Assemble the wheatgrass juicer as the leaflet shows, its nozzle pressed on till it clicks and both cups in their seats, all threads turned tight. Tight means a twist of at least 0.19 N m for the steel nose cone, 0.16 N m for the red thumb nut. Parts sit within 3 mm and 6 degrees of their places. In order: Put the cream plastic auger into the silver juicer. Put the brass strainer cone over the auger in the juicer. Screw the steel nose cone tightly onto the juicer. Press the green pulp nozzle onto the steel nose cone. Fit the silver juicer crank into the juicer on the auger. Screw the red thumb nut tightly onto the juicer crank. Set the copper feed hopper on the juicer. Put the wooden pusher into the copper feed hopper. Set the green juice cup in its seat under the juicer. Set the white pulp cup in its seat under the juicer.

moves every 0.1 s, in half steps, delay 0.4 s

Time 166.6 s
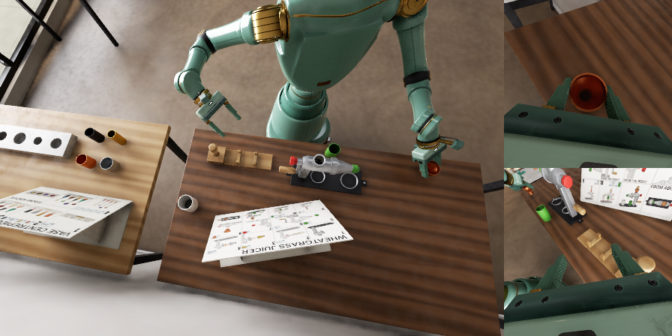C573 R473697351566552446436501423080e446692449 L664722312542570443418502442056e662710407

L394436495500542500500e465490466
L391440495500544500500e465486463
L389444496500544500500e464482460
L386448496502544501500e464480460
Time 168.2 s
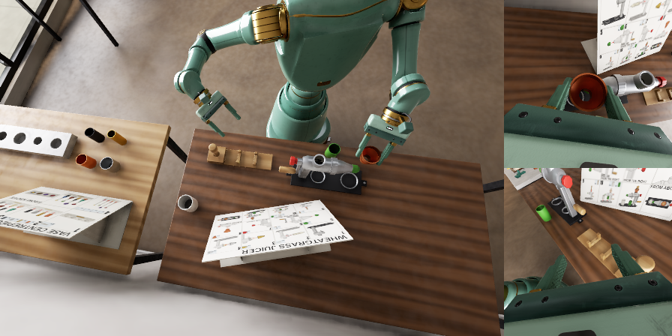C573 R473697351566552446436501423080e446692449 L582676310468571438412502547056e633691379

L426496502499528502500e488460486
L458508500499516502500e493484495
L483514500e503498500
L497510500500502503500e507502500
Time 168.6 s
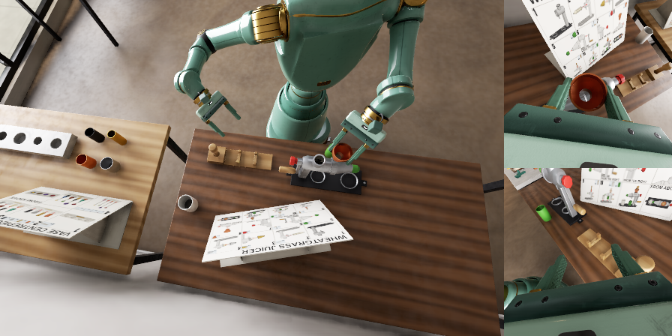C573 R473697351566552446436501423080e446692449 L556669310451572451431502572056e622680373

hold
L503500500500500500500
hold
hold
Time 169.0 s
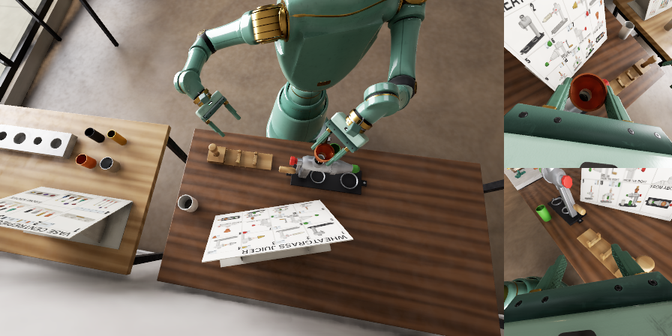C573 R473697351566552446436501423080e446692449 L546671311444572458442502581056e621675372

hold
hold
L502498501
hold
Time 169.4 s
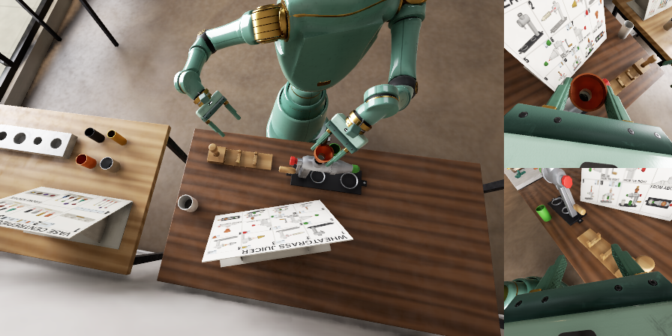C573 R473697351566552446436501423080e446692449 L546671311444571458442502581056e621675372

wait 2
L500508500
L500516500
L500522500
L499524502
L500524503
L502522501
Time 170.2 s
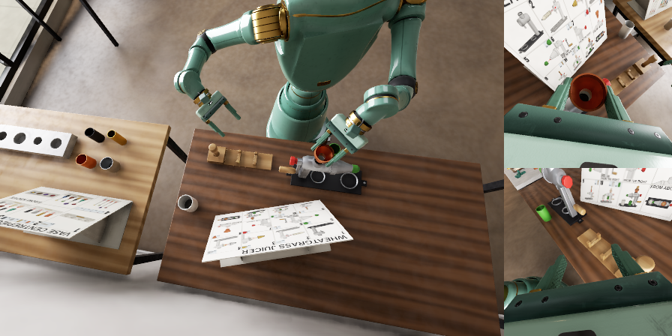C573 R473697351566552446436501423080e446692449 L546672310444572458442502581056e621675372

L500518500
L500510500
L502506501
hold
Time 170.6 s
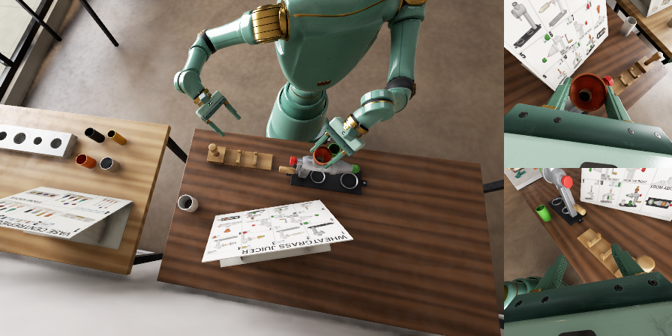C573 R473697351566552446436501423080e446692449 L546677311444571458442502581056e622679373

L502506501501500498500
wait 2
L500502500501500498522
L500500500
L500498500
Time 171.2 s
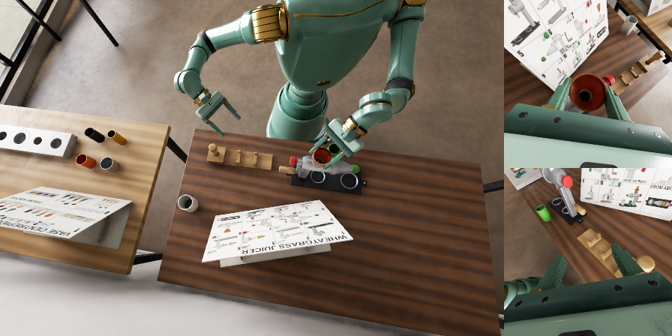C573 R473697351566552446436501423080e446692449 L546679311444571458442502581056e622680373

hold
hold
hold
R492502497502508501478 L510486507
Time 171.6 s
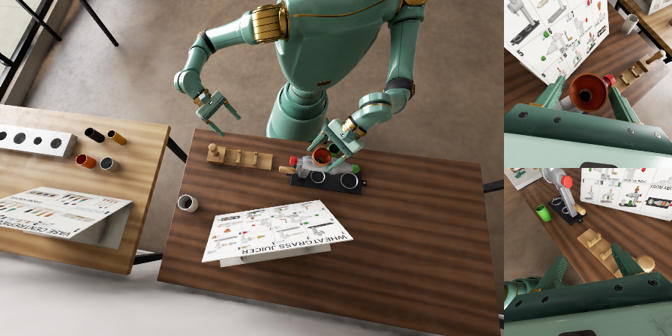C573 R473697351566552446436501423080e446692449 L546679310444572458442502581078e622680373

R483504493504518501500 L523472516
R469506488509534504500 L545460529499498502500
R457506482513548506500 L563456539499496502500e552502499
R449508479516556509500 L585472539499490502500e568514508
R443510480516560509500 L599496540499486502500e581528520
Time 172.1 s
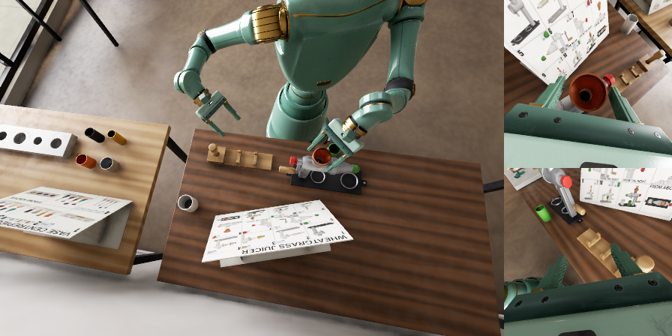C573 R473697351564553445434501425062e446692450 L546678311444572458442502581078e623680373

R445510481515560510500 L607516538497482500500e589538533
R448508483513554509500 L611524536496480502503e591542541
R459506489510542507500 L612526534498480503500e589542550
R473504493507528505500 L612528534498480503500e587540558
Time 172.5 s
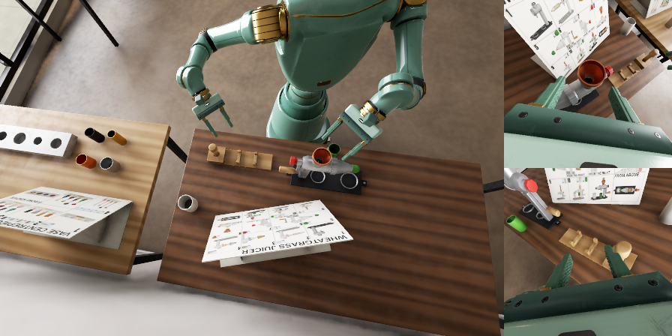C573 R463699347539562432412504453058e447692452 L562670318446570454437503578078e638682375

R490500498503514502500 L611528536496480502500e584536565
R497500500 L611528536496480502500e581532573
L611528536499480502500e575530581
L614528536499480502500e569528590
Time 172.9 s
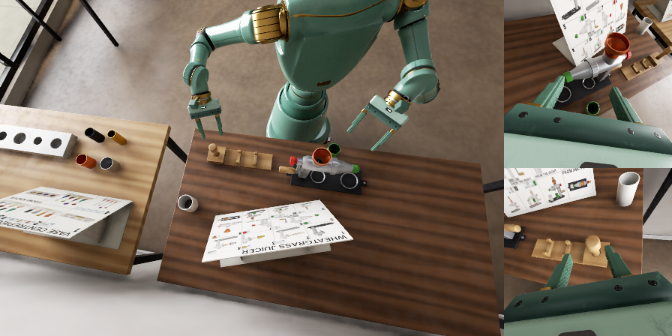C573 R454701344514569429401502484058e445691451 L582674325450568446428503569081e652689382

L614528536496480502500e564526598
L612528534496480502500e557524603
L612528534496480502500e547520608
L614526536496478502500e537518611
